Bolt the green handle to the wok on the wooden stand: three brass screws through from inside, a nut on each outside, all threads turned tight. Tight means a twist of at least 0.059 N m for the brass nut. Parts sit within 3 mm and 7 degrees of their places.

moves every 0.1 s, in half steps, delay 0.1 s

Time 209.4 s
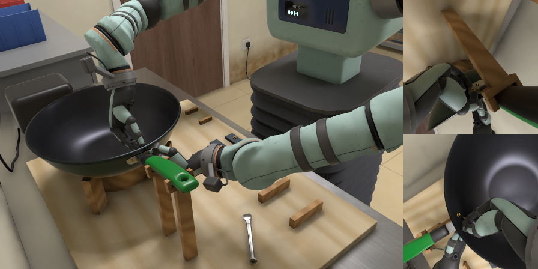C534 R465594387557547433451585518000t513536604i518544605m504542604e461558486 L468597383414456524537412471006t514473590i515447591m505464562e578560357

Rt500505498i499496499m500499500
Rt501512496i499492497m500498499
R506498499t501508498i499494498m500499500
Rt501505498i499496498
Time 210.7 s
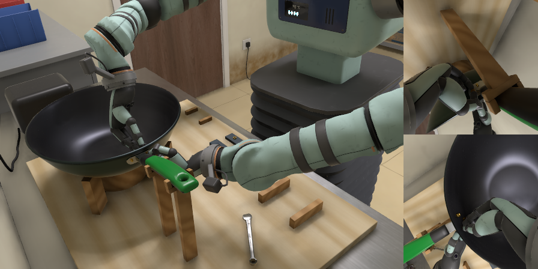C534 R465595387557547433451585518000t512537604i518543605m504541604e461559486 L467598383415453526541412475002t514473591i516455592m506464562e579565358

L501498498443478557500m500500498
L502498497439476557500t501494498i501503498m500500497
L501498496439472554500t500494498i500504498
L501498498442474549500i500505498m500500497
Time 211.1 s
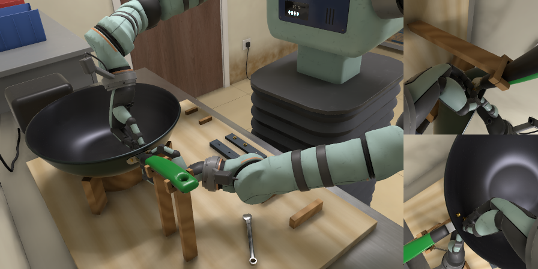C534 R465594387557547433451585518000t512536604i517543605m504541604e461559486 L468597383433436538573435518000t515472590i516455591m506464560e581585368

L502498501464484530500t500494497i501506497
L503498502489494511500
L503496502t500493497i501507497m500500498
hold
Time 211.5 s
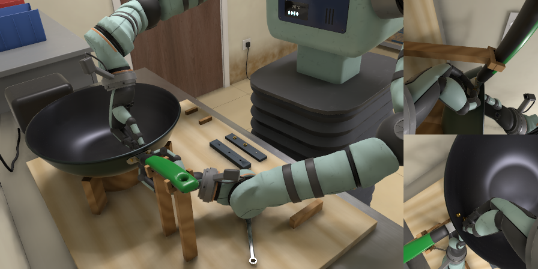C534 R465595387557547433451585518000t512536604i517543605m504541604e461559486 L468598383442434547581456539000t515471590i516455591m506464557e580589372

Lt500494497i501506497
Lt500498499i501502499m500500501
L503494502t500501500i500499500
Li500498500
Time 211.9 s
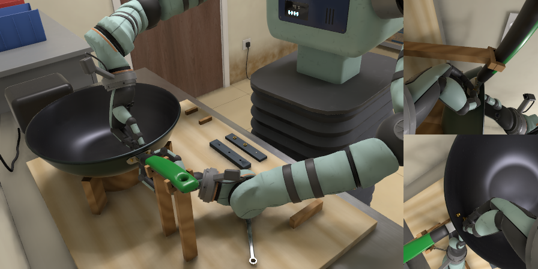C534 R465595387557547433451585518000t512536604i517543605m504541604e461559486 L468598383442433546581456539000t515471590i516455592m506464556e580589372

Rt501506498 L503494502505502496500t500503500i500497500
Rt501507498i500494498 L503494502527512478500t500503500i500497500
Rt501506498i500495498 L503494502550522460500t500503500i500496500
L504496501560524451500t500501500
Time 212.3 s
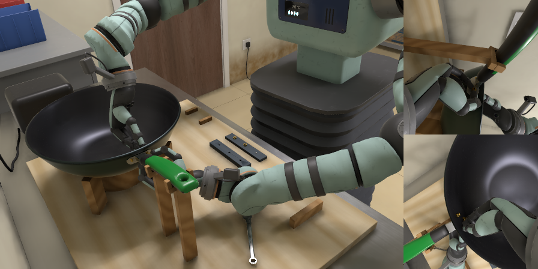C534 R465594387557547433451585518000t512537604i517543605m504541604e461559486 L468597384438434543579447531003t515473590i516452591m506464557e581587370

L506496502560524445500i499496500m500500503
L505494504559524442500m500500504
L503494502554522446500m500500504
L504494498531512466500
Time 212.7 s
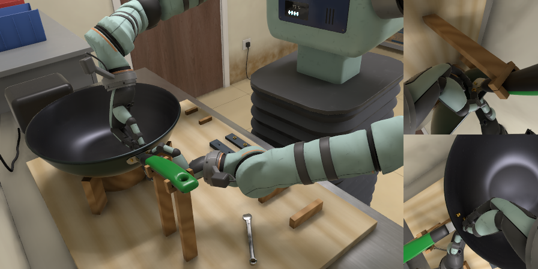C534 R465594387557547433451585518000t512537604i518543605m504541604e461559486 L468598384420447527551416485006t515474590i515448591m506464559e581571359

L502494497508504486500
Lm500500501
hold
hold
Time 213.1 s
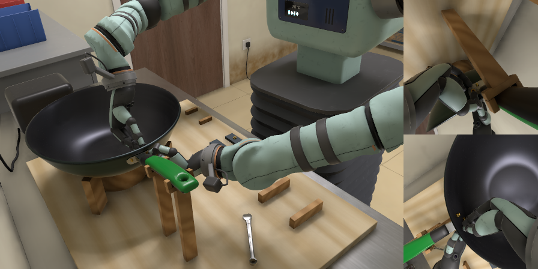C534 R465594387557547433451585518000t512537604i518543605m504541604e461559486 L468598383413456524536412471006t515474590i515447591m506464562e578559357

hold
L502498501t500495500i500505500
hold
L502498501
Lt500502500i501505500
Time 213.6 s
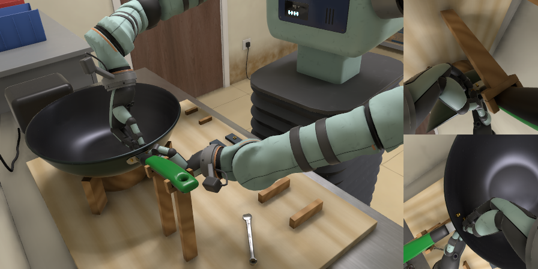C534 R465594387557547433451585518000t512537604i518543605m504541604e461559486 L468598383414456525536412471002t515471591i515451592m506464562e578559357

Rt501506498 Li501505500
Rt501507498i499494498 L502498504496498505500
Rt501508497 L500498503477492527500t500499499i500500499
Rt502509496i499493497m500498499 L500498503455484549500t500495498i500502498m500500499
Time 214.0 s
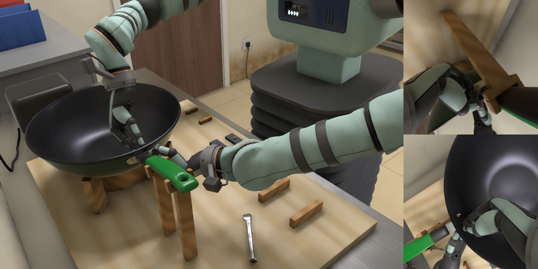C534 R465595387557547433451585518000t512537604i517543605m504541604e461559486 L467598383415454525541412475002t515474591i516455592m506464562e578561357

Rt502510496i500492497 L501498498443478557500t500494498m500500498
Rt502511496 L502500497439474557500i500503499m500500497
Rt502512495i500491496m500497499 L501498498437472555500t501494498i501504498
Rt502513495i499491496 L501498498442474549500t500494498i501505498m500500497
